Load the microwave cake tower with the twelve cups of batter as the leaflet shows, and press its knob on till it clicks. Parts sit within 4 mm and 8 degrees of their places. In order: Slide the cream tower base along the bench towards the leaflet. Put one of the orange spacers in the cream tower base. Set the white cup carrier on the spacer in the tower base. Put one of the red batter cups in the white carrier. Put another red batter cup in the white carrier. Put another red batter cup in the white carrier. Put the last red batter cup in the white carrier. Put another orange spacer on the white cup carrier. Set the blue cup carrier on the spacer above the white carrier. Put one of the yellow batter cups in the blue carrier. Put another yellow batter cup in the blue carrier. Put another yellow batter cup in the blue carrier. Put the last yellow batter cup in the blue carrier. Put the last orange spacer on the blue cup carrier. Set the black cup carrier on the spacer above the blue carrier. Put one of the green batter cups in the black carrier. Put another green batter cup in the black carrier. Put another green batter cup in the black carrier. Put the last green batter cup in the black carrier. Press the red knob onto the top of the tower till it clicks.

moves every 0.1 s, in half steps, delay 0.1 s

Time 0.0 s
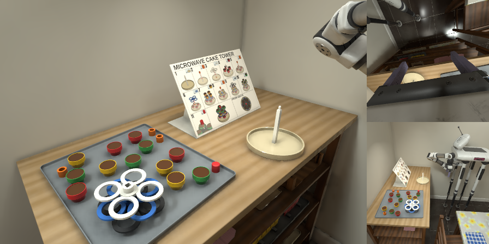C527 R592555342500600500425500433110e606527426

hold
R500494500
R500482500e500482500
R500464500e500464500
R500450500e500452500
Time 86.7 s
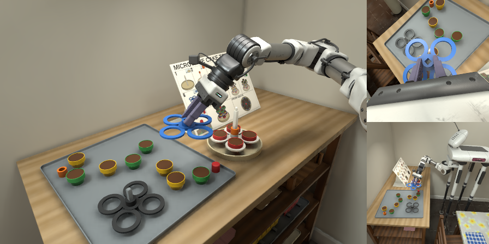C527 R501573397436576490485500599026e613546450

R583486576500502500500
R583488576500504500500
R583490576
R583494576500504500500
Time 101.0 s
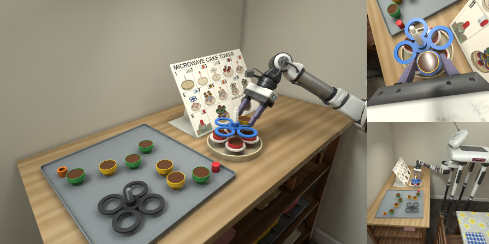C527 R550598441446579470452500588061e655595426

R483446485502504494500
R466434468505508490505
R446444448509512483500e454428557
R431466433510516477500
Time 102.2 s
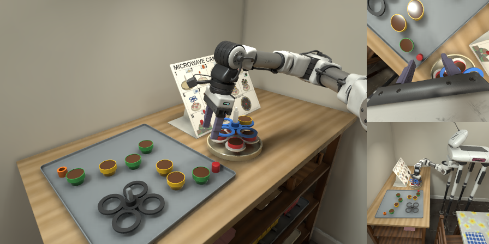C527 R515591405480598496479500598066e607555451

R426534421504518474500
R426536421504518474500
R431536427502516474500
R437534434502514476500
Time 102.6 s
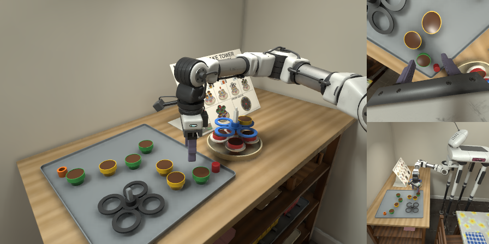C527 R500598389499600500491500600066e576550445

R457528453501510484500
R476520472501506492500
R489512489500504498500
R496506494
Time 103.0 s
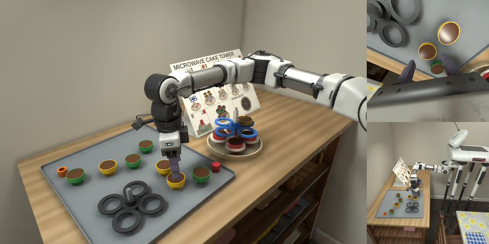C527 R492603380510599501498499600066e558550436

hold
R500500500500500500500
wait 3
R500510502
R500522504
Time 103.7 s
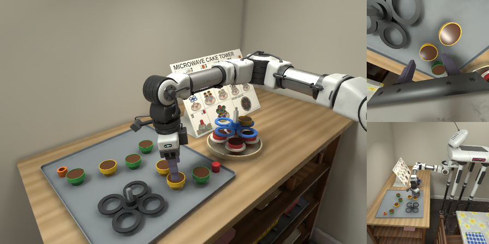C527 R491604380510599500499500600066e557550435

R500534504
R500536504
R500534502
R500526502500500500481
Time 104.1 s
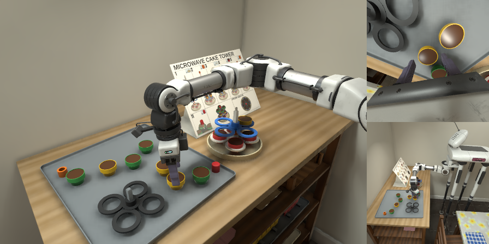C527 R491609381510599500499500600066e557553435

R500516500
hold
R500502500
hold
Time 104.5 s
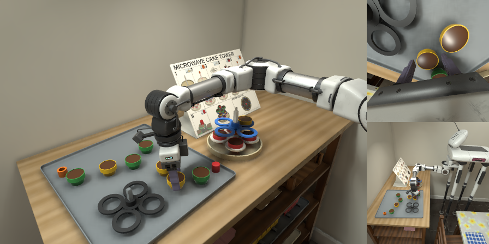C527 R491613381510599500499500600066e557555435

hold
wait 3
R502488500
R506474504500502500500
R519452513500508500500
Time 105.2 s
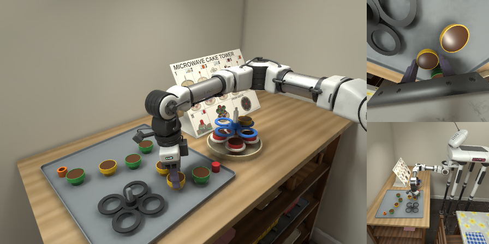C527 R492613381510599500499500600051e558555436

R536436526500516500500e540476523
R555432542500524500500
R572442551498532500500
R580454559500536498500
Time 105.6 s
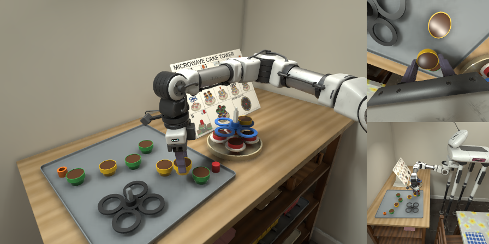C527 R498601386510600499509500600051e565550440

R584462560500538498500e605452533
R586470560500538498500e614450528
R588474562500538500500
R588480562498540500500
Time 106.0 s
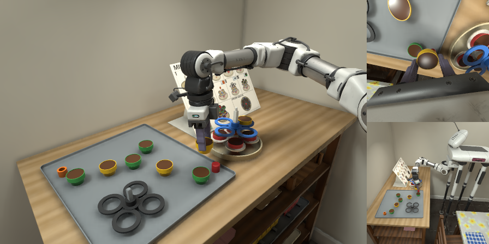C527 R515593398509600497534500594051e586542447

R589482564500540498500
R589482564500540498500
R589482564500538498500
R584488560500536500500
